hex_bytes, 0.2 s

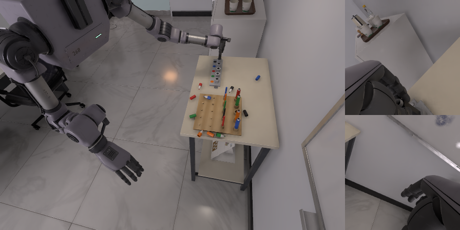R -236 641 296, 0 100 0, 88 0 -47, 96, tips 15 -12 123, 26 105 124, 5 106 125, -16 106 122, -40 102 103. L 267 751 1167, 2 100 1, -44 1 -90, 9, tips 15 -35 124, 21 -57 126, 5 -61 125, -12 -43 56, -28 -40 51. Base. Camera 849, -8 77 63, 100 10 0

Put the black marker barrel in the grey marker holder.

8008008008008008000008008008008008008008008008008008008008008008007FE801843800800800FFF800800800800800800800800800800800800800800800800800800
